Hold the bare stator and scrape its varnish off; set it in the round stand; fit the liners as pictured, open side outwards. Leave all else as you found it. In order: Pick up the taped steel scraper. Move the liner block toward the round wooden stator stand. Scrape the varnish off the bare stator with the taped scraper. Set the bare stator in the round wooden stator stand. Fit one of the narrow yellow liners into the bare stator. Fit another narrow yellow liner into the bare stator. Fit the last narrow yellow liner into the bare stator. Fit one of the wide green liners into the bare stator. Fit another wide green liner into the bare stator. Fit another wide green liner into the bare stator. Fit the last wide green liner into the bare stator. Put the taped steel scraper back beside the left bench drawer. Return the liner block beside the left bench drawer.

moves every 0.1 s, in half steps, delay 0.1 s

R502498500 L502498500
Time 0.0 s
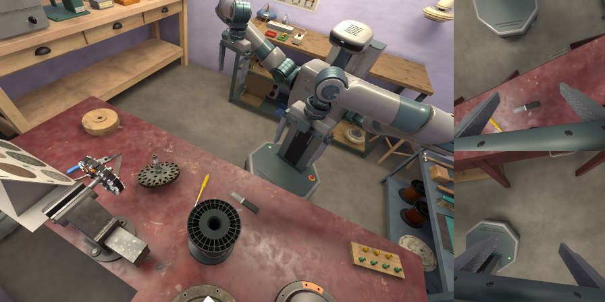C549 R521629481500600500428500570128e511583562 L575630368500600500572500431128e657577350

R502494500 L502494500
R502480500e499482498 L502482500e498484500
R504462501e499464498 L504464501e498466500
R504442499e499446496 L504444501e498450500
R504430501e501438494 L504430501e498442501
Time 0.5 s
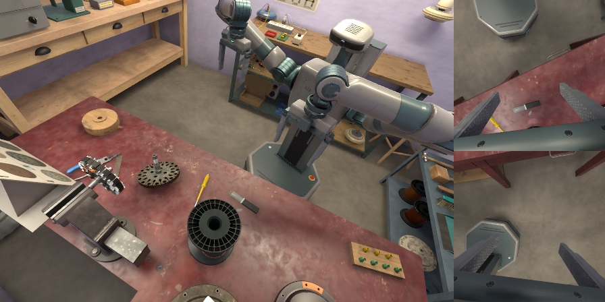C549 R521627481501600500428500570128e511581562 L575628368500600500572500431128e657575350

R504432501e499438494 L504432499e498442501
R502434500e499438496 L502434499e498442501
R502438500e499440496 L502438500e496444499
R502440500e499440496 L502440500e496444499
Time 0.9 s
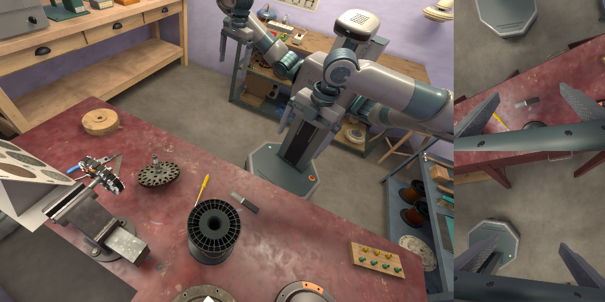C549 R521617481501600500428500570128e511572562 L575618368500600500572500431128e657565350

R504446501e499444498 L502448500e497446497
R504462501e496454499 L504462501e499456496
hold
hold
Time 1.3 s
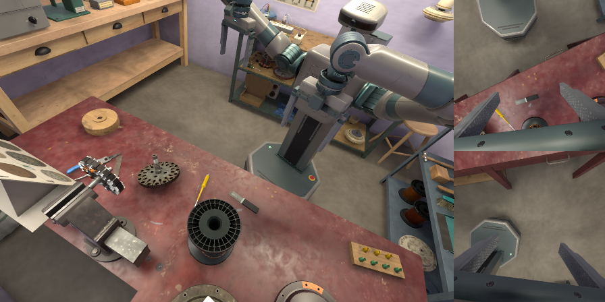C549 R521608481500600500428500570128e511563562 L575610368500600500572500431128e657556350

R502496499
hold
hold
hold
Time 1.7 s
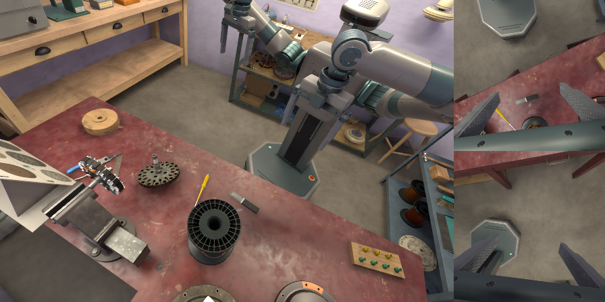C549 R521607481501600500428500570128e511561562 L575609368500600500572500431128e657555350

hold
B501498502
B505492508
B510483517
B516473526
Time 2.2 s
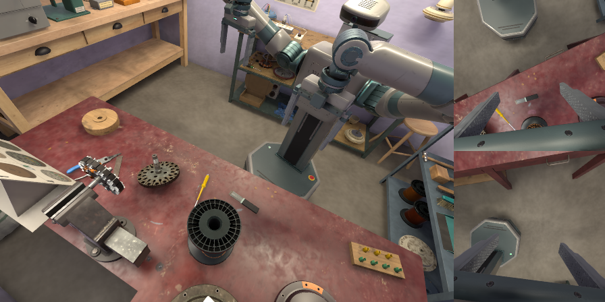C549 R520607480500600500428500569128e509561561 L575608368500600500573500431128e657555350

B521464534
B526457541
B529451548
B533446553
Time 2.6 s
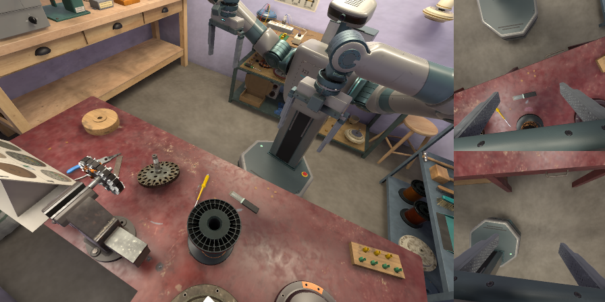C549 R506607471500600500422500562128e487561551 L571609365500600500579500438128e654555355

L502498500 B536442557
B538440560
B538440561
B538440560
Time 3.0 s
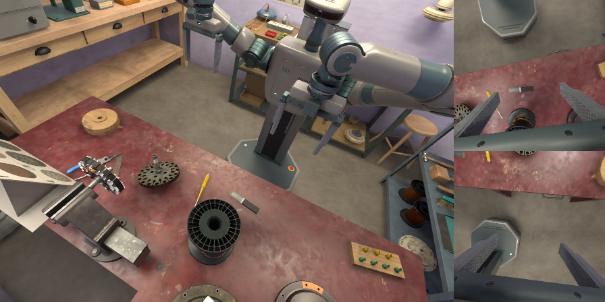C549 R484607454500600500413500549128e453561529 L565609359500600500587500451128e649555362

B536442558
B534445554
B531450549
B527456543
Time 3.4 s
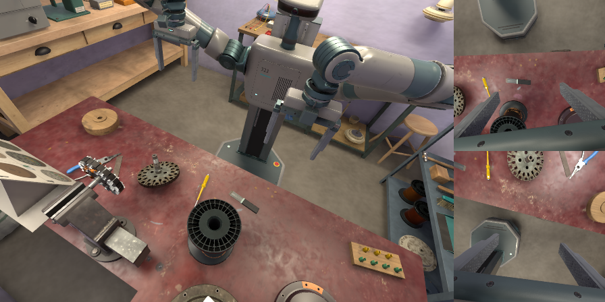C549 R465607431501600500406501534128e422561501 L561609351500600500594500467128e643555368

B522463537
B517471529
B511480520
B506489510
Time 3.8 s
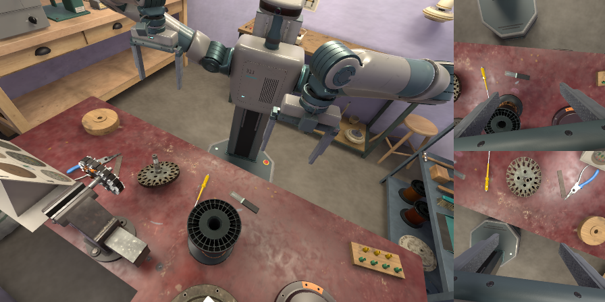C549 R454607415501600500403501523128e404561480 L558609346500600500597500477128e639555372

hold
hold
hold
hold
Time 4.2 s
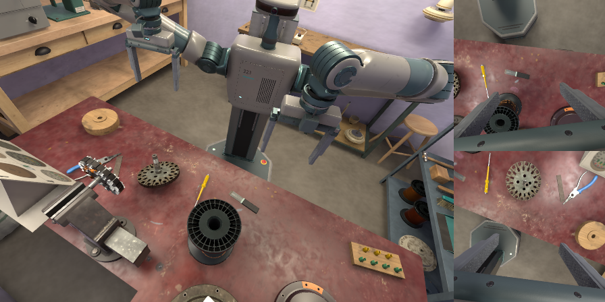C549 R453607413500600500402500521128e401561476 L558609346500600500598500479128e638555373

hold
hold
hold
hold
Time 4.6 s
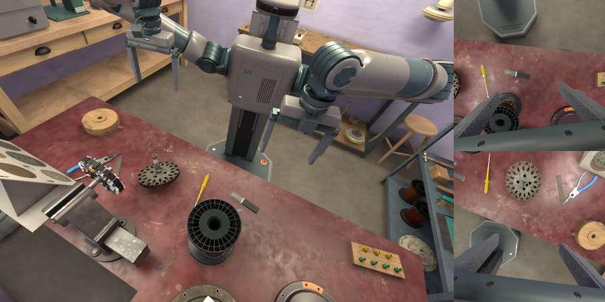C549 R453607413501600500402500521128e401561477 L558609345500600500598500479128e637555373

R512502494500506500500 L515506495500494500500
R522508487500512500494 L529514488500488500500
R539518472500522502500 L553528475500478500500
R556526462500530502489 L574538466500468500496
R576534448500540502500e542450436 L594548456500458500500e570532506
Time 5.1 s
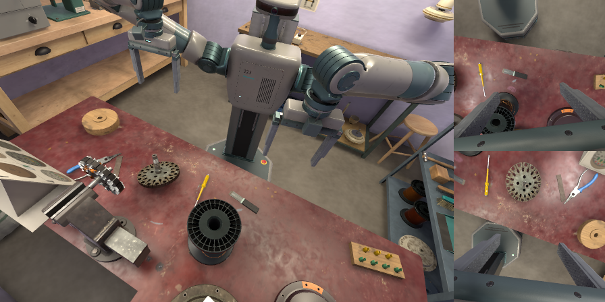C549 R455609411501600500404500527122e402560474 L561611344500600500599500484128e640556373

R588542438500548502493e553442422 L610556450500452500500e580536510
R598548431498554501500e566436409 L620562444500448500500e585540514
R604552426498558501493e577438399 L624566443500446500495e583544513
R608554423498560501500e587442393 L625566441500444500500e579548514
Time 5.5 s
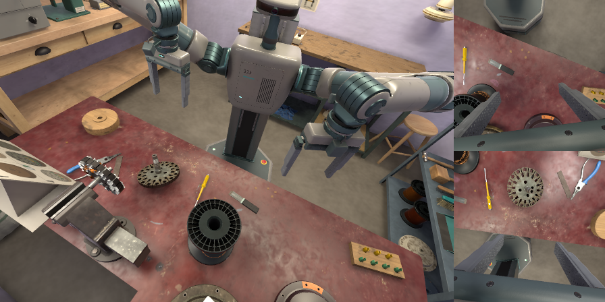C549 R467615402499600501413499549108e410551463 L577619336500600500600500508124e652562374

R609554421498560501493e595448391 L624566443500444500500e574548515
R609554421498562500500e602454388 L625566441498444500500e568548516
R609554421496562499493e608462390 L624566443498446500496e562546516
R609554421496562501500e612470391 L624566443498446500500e556546515
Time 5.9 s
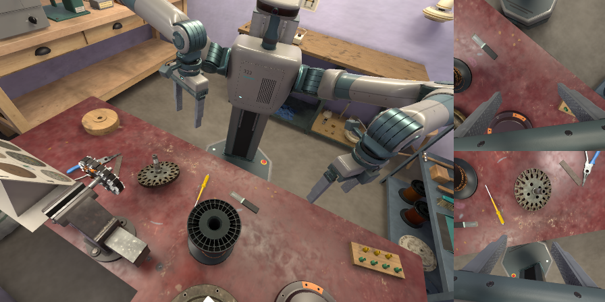C549 R484624389497600501433497574094e425542446 L596630326500600501593500538119e664569377

R609554421496562501493e617478394 L624566443498446500500e550544514
R607554420498562501500e623486395 L624564443500444500500
R607554420498562500493e626494400 L623564440499444498496
R607554420496560499500 L622566442500444498500
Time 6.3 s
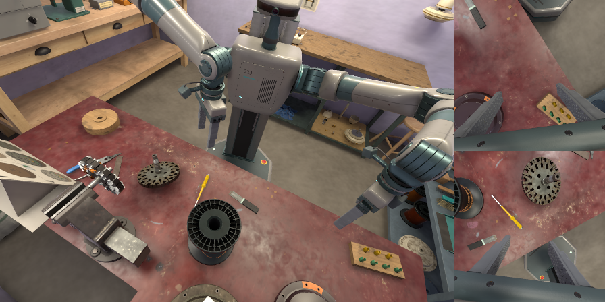C549 R501632377496600501461497592080e443537430 L616640317499600500578500563115e674576380

R607556420496560501493 L622564442499446498500
R606554422496562501500 L622564442498446500500
R608554423498562501493 L620564442498446500496
R609554421498562501500 L620570444499446498500
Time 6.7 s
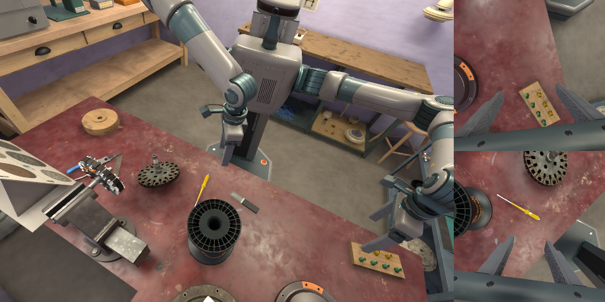C549 R518641364496600502493498600066e463538415 L635651307499600501555500583111e678583381

R609554421496562501493 L611574448499450498500e497540485
R607556420496560501500e607572420 L588570459499460498500
R604556424496560501495e598584424 L562562471499472498500
R592558433498556500500e576596427 L532550485498484500500
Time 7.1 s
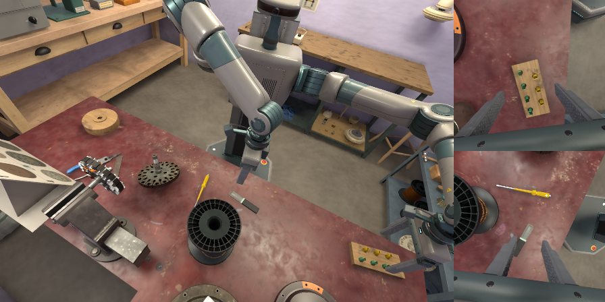C549 R535650351495600503527499596052e483544403 L653663299499600501530499595107e679589379

R577560444498550500500e567590440 L516540493
R557560460498538500500e547582449 L504524499498496500500
R539556472496526499500e528574457
R524556483e514566464
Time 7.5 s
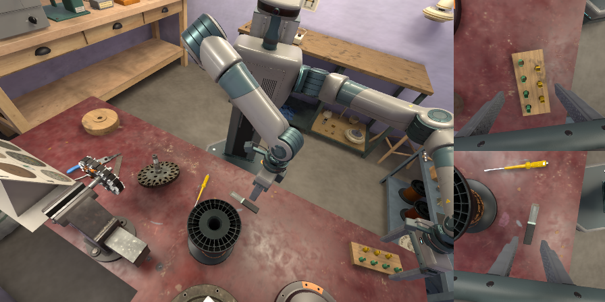C549 R548660341495600504553499585047e494558393 L657670296499600501523500597107e679593379

R515556489e503564468
R508552494e497562470
R505546497e498554475 L500498502
R502530500
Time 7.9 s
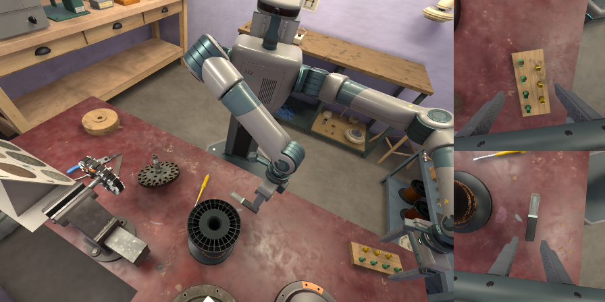C549 R552669339496600503558500582047e495567388 L657671296500600500523500597107e680593379

R500516502
hold
R499500504500500500500
hold
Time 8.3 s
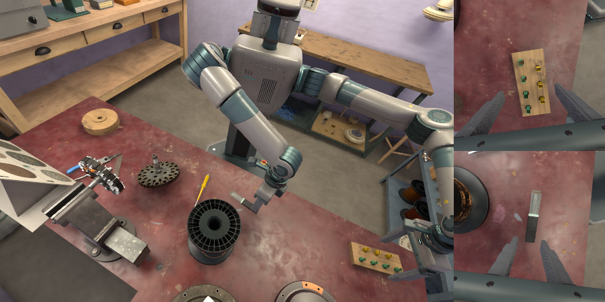C549 R552673339496600503558500582047e494571387 L658671296500600500523500597107e680593379

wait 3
L497494503
R497496503 L497494505
hold
L497494503
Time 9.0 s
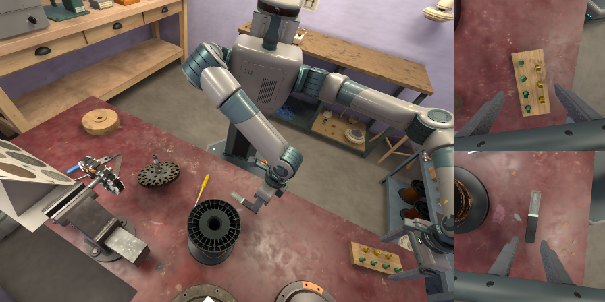C549 R552673339496600503558500582047e494571387 L657671296500600500523500597107e680593379

hold
hold
hold
R497508503500500500497 L498504508500500500497
R497518505500500500495 L498512510500500500495
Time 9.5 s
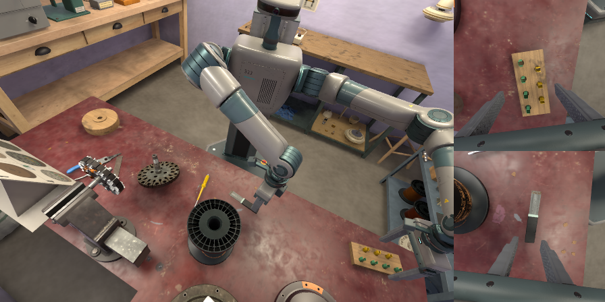C549 R552673339496600503558500582047e494571387 L657670297500600500523500597107e680593379

R495534505500502500500 L499524514
R495544505 L499532512500500500495
R495548503 L500538510
R497546503 L501542506500500500495
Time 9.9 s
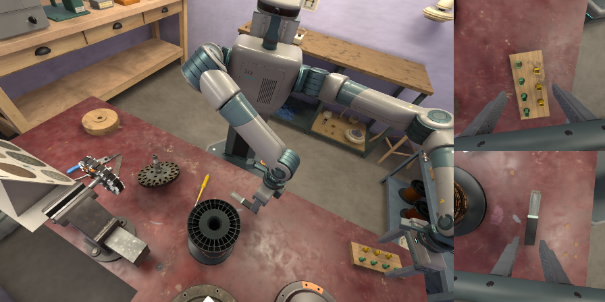C549 R552677339496600504558500581042e494573386 L657674298500600500523500597097e681594379

R497540503 L499544504
R499532504498500500493e498532489 L499542504
R497520503 L499536504
L497528503
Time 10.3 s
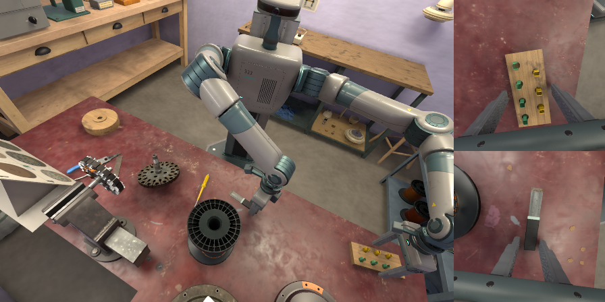C549 R551684339496600503558500581035e494577384 L657681298500600500523500597092e681597379

R498502501500500500500 L497516503
L497508503500500500497
R500498502
R500498502500500500465 L500498502500500500495
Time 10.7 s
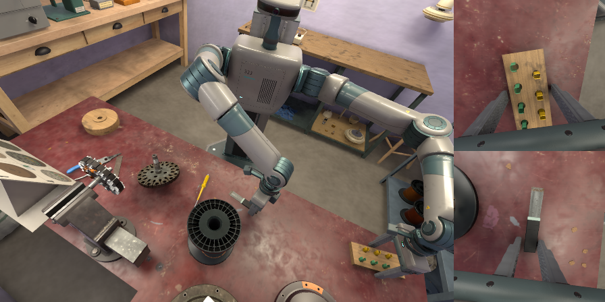C549 R551686339496600503558500581035e494579384 L657685298500600500523500597089e681599379

hold
hold
hold
L500496502498500500482
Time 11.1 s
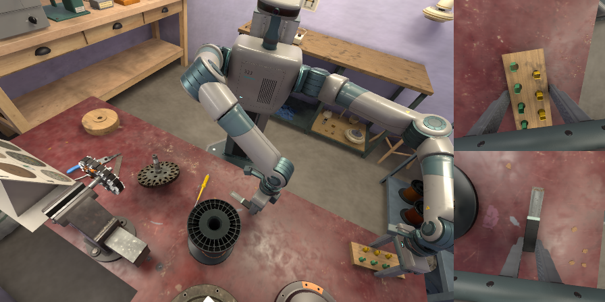C549 R551686339495600503558500581025e494579384 L657685298499600501523500597084e681599379

hold
hold
hold
hold
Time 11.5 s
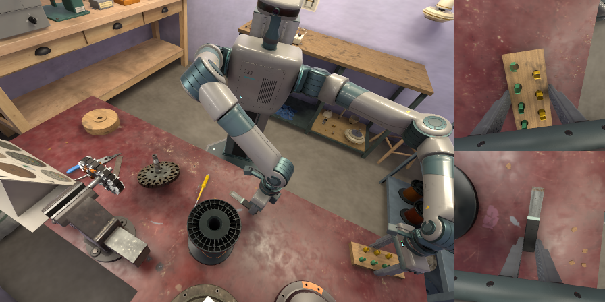C549 R551686339495600503558500581025e494579384 L657685298499600500523500597076e681599379

hold
R500482502 L498486501
R500464502 L498472501
R499440504 L497450503
R497426505 L497432505
R493422511500492500500 L487420513e497466503
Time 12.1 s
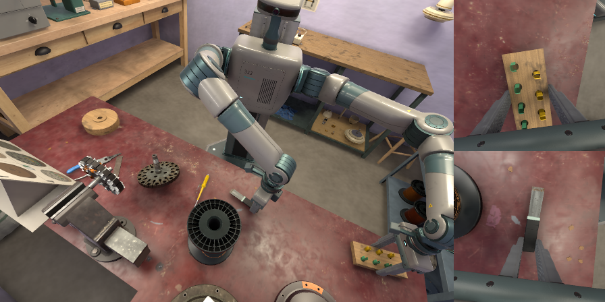C549 R551680339496600503558500581025e493577385 L657681298500600500523500597076e682598379

R488426516500482500500 L472418522e499462506
R475434529500464500500 L447430543e504462511
R463444545500448500500 L422446562e509470514
R449456562500432500500 L401464580e511478515
